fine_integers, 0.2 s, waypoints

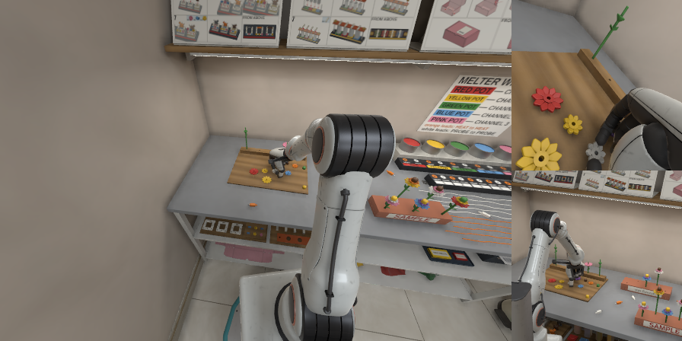R 677 -41 7, 0 0 -100, 98 19 0, 11, tips 24 42 154, 25 87 156, 9 61 97, -14 57 87, -29 56 78. Base. Camera 22 147 689, 70 -8 -71, -12 -99 0
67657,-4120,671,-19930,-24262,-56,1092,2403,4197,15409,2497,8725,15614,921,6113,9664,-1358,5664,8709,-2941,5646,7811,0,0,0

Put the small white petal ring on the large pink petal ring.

67652,-4121,666,-19928,-24265,-56,0,2432,4694,15234,2529,8238,15434,921,6113,9264,-1358,5764,8309,-2941,5746,7511,19,15,0
